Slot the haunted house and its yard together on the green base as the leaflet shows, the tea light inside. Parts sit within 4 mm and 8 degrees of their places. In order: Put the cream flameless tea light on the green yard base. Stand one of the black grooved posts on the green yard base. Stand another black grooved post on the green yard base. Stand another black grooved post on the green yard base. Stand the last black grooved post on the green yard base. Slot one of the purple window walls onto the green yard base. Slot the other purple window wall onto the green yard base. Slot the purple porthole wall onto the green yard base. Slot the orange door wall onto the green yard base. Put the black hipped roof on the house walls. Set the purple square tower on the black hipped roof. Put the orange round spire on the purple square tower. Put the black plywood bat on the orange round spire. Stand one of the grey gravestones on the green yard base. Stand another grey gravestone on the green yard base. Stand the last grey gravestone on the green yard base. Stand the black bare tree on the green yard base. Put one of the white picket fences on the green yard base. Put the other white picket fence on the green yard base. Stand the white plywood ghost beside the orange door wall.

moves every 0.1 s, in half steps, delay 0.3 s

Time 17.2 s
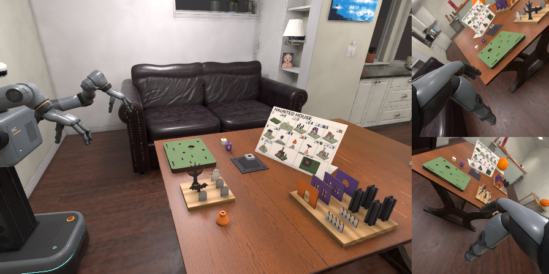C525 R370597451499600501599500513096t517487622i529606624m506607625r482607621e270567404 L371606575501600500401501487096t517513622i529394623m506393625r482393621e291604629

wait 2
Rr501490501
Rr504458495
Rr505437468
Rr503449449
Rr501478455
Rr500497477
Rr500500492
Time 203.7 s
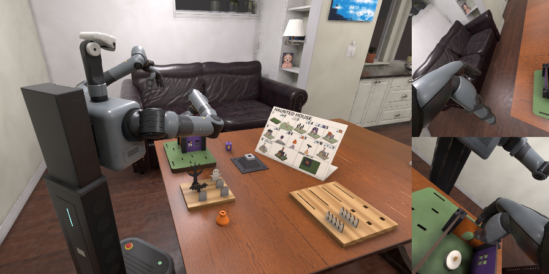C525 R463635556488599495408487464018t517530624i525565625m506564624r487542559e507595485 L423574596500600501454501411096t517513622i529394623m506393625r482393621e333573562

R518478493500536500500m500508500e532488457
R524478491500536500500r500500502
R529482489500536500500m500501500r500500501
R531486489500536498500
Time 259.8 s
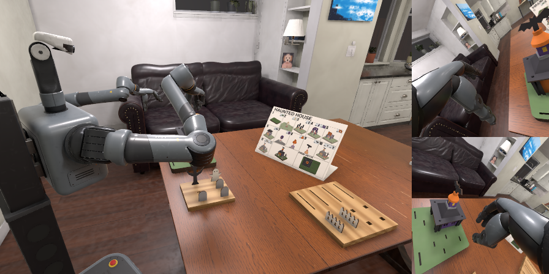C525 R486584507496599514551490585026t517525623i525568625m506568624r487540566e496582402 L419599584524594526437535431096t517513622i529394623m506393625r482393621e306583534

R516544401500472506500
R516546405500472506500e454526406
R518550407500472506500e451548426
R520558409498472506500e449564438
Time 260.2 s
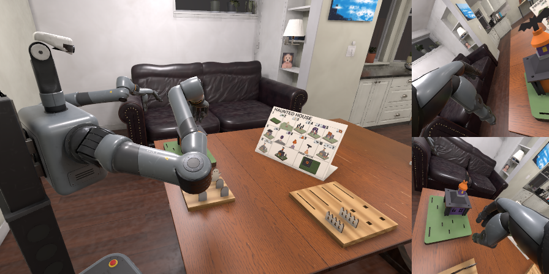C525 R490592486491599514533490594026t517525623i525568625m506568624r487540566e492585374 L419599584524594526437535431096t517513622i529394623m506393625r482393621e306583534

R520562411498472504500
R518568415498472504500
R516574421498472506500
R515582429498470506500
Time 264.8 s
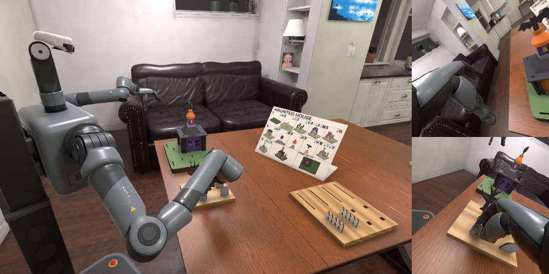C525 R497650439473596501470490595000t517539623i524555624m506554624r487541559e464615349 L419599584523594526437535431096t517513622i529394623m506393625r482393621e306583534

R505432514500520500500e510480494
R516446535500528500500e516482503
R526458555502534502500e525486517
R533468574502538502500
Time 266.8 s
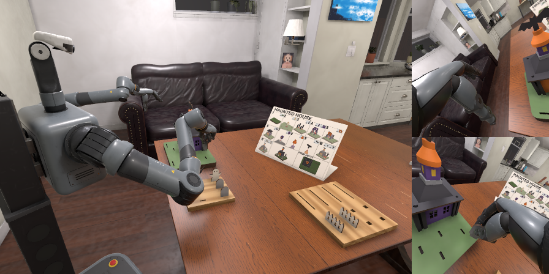C525 R497629516490597524574492567000t517539623i524555624m506553624r487542557e485615400 L419599584523594526437535431096t517513622i529394623m506393625r482393621e306583534

R448542548500536500500
R465544530500530498500
R479544515500522498500
R492540506500512500500
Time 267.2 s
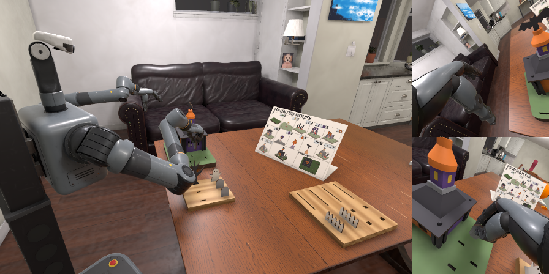C525 R483636529497597525590491543000t517539623i524555624m506553624r487542557e477620419 L419599584523594526437535431096t517513622i529394623m506393625r482393621e306583534

R498530502e496504498
R500516500
hold
hold
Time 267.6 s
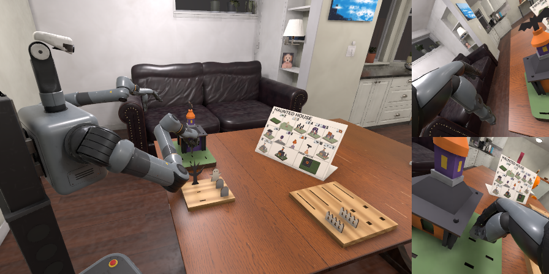C525 R479644533501597525595491530000t517539623i524555624m506553624r487542557e471623426 L419599584523594526437535431096t517513622i529394623m506393625r482393621e306583534

hold
R500502498
R500504496500498498500
R502504496
R502506496500498498500
R502508496
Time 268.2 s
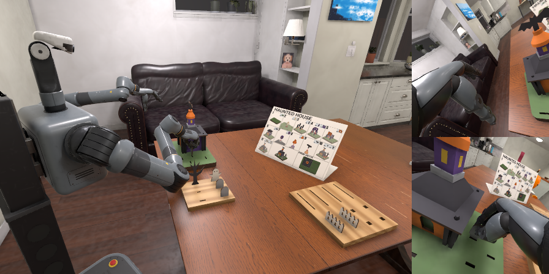C525 R480646533501597525595491530000t517539623i524555624m506553624r487542557e471623426 L419599584523594526437535431096t517513622i529394623m506393625r482393621e306583534

R500510498
R500512500
R500512500
hold
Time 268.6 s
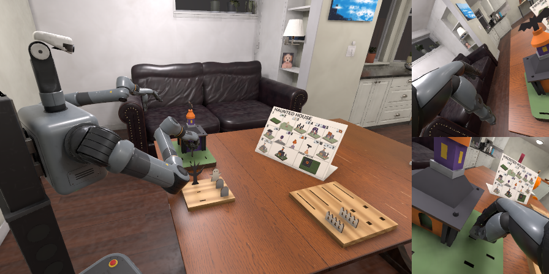C525 R480647532502597525594490532000t517539623i524555624m506553624r487542557e471624424 L419599584523594526437535431096t517513622i529394623m506393625r482393621e306583534

R500502500
hold
hold
R500504500
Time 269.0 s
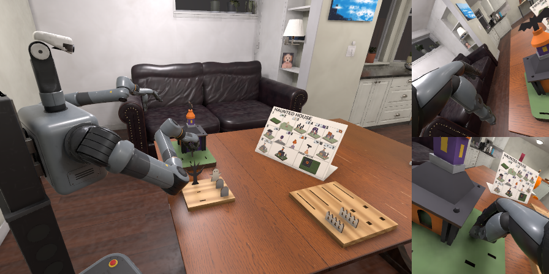C525 R480649532502597525594490532000t517539623i524555624m506553624r487542557e471624424 L419599584523594526437535431096t517513622i529394623m506393625r482393621e306583534

R500508500
R500508500
R500508500
hold
hold
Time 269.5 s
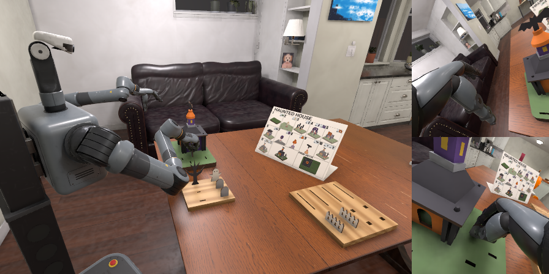C525 R480650532502597525594490532000t517539623i524555624m506553624r487542557e471625424 L419599584523594526437535431096t517513622i529394623m506393625r482393621e306583534

hold
R500498498t503517493i499491496m500491495
Rt499500500i500499500m500499500
R500498500t500499500i500501500m500501500
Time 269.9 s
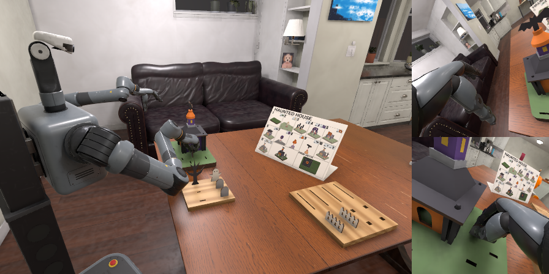C525 R480651532502597525594490532000t517539623i524555624m506553624r487542557e470625424 L419599584523594526437535431096t517513622i529394623m506393625r482393621e306583534

Rt500499500i500502500m500502500
Rt500499499i500502499m500502499
R500496500t500498500i500503500m500502500
R500486500t500491500i501508500m500510500r500499503
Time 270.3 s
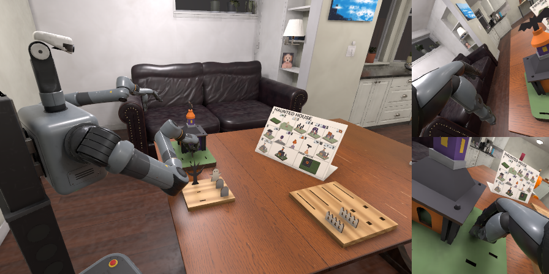C525 R480651532502597525594490532003t517536623i524556624m506555625r487542557e471625424 L419599584523594526437535431096t517513622i529394623m506393625r482393621e306583534

R500476500t500490501i501510501m500512500r500499505
R500462498500496500500m500509500r500498506
R502452494500490498500r500499506
R511458482498478498500e529482477
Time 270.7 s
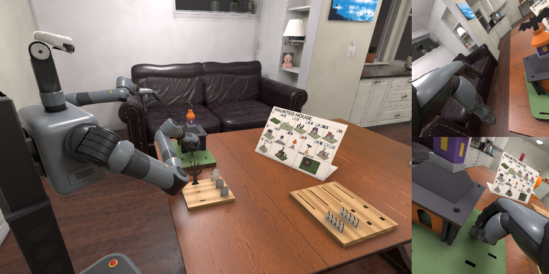C525 R480649532502597525594490532014t517531623i525562624m506562625r487541559e471625424 L419599584523594526437535431096t517513622i529394623m506393625r482393621e306583534

R519472469494468498500
R526482455494464498500r500500501
R530484447496464498500
R533488441496464498500r500500501
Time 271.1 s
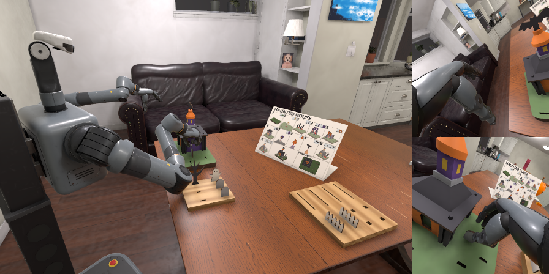C525 R481641529500597524590489543025t517526624i525568625m506568625r487540566e474622422 L419599584524594526437535431096t517513622i529394623m506393625r482393621e306583534

R533490439494464498500
R533492437494464498500
R535492435496464496500e524466415
R535494433496462496500
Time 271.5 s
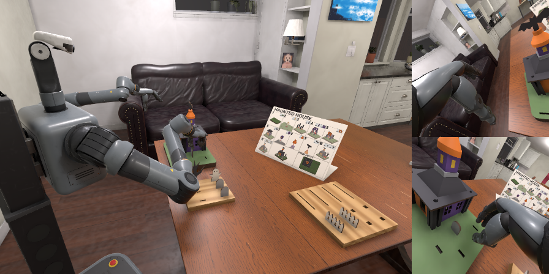C525 R488638518496598521575489565026t516526624i525568625m506568625r487540567e481619407 L419599584523594526437535431096t517513622i529394623m506393625r482393621e306583534

R533494433496464496500
R535496432496464496500
R535498432496464496500
R537498432496464496500
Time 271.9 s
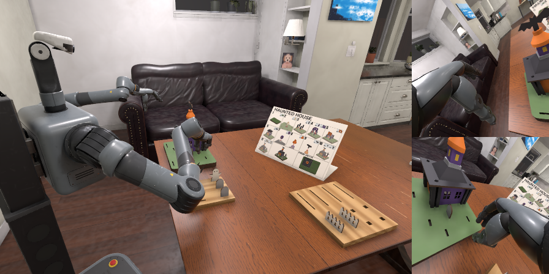C525 R495636504494598516553490584026t516526624i525568625m506568625r487540567e486613389 L419599584523594526437535431096t517513622i529394623m506393625r482393621e306583534

R537500430498464496500
R537502430498464496500
R535502432498464496500
R535504435498464494500
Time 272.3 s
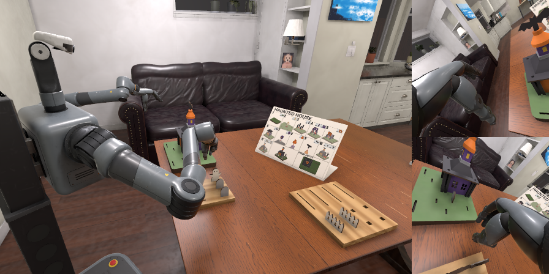C525 R502636489493599513529490595026t516526624i525568625m506568625r487540567e487603373 L419599584523594526437535431096t517513622i529394623m506393625r482393621e306583534

R533506437498462494500
R531508441498462496500
R528508447498464496500
R524514455498464494500
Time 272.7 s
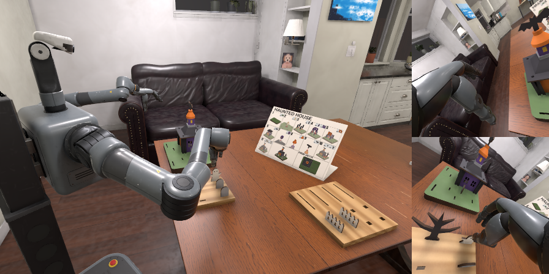C525 R510636474495599511502489599026t516526624i525568625m506568625r487540567e485592361 L419599584523594526437535431096t517513622i529394623m506393625r482393621e306583534

R518518467500466494500
R509526482500478498500
R502530494498490500500
R498520500
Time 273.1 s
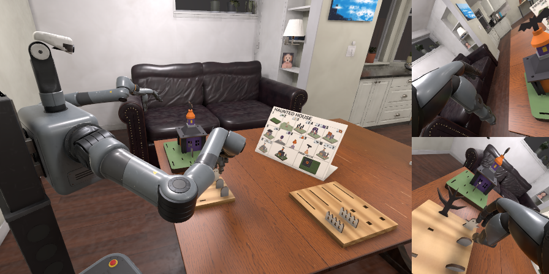C525 R515638464496599510475489596026t516526624i525568625m506568625r487540567e484591359 L419599584523594526437535431096t517513622i529394623m506393625r482393621e306583534

R500506500500500500500
hold
hold
R500508496t500503500i500497500m500497500
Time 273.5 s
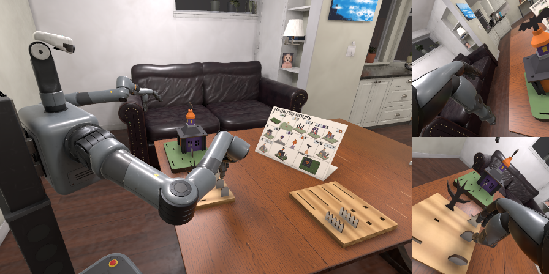C525 R516643462495599509467490594026t516526624i525568625m506568625r487540567e483595360 L419599584523594526437535431096t517513622i529394623m506393625r482393621e306583534

R500516494t501505499m500498499
R500526496t502516496i499492498m500493498r500500498
R500532498t500502500i500498500m500499500r500501500
R500536500t501510497i500494498m500495498r500500498
